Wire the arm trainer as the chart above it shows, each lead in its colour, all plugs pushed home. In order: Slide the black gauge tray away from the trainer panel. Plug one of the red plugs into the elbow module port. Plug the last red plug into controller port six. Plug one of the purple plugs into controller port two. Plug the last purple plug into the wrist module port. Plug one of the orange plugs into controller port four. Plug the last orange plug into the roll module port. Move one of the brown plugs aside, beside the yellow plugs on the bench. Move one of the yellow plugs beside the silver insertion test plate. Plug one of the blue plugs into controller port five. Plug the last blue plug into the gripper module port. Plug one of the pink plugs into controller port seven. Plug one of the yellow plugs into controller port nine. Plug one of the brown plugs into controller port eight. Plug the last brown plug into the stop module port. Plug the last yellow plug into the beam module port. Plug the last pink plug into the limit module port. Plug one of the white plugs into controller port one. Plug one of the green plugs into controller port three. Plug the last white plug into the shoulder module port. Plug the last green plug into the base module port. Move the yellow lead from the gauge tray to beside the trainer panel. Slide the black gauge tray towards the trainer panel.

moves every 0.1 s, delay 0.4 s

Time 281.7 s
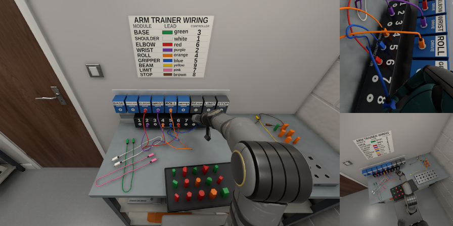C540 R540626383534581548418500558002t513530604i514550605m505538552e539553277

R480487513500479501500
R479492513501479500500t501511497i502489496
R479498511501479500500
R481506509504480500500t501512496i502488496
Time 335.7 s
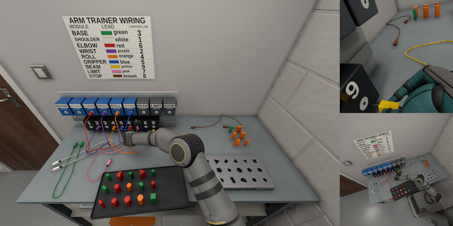C540 R476653389488557581597524497002t514529604i513550606m506538554e513587310

hold
hold
hold
hold
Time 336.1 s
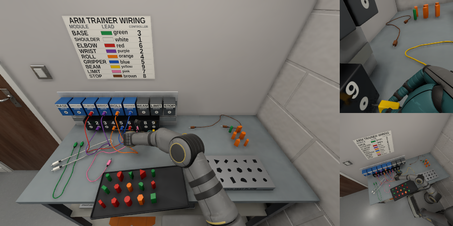C540 R476653389488557581597524497002t514529604i513550606m506538554e513587310

hold
hold
hold
hold
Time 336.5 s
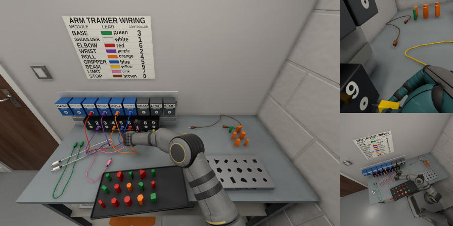C540 R476653389488557581597524497002t514529604i513550606m506538554e513587310

hold
R500499502500501500500
R500499505500502500500
R499499507
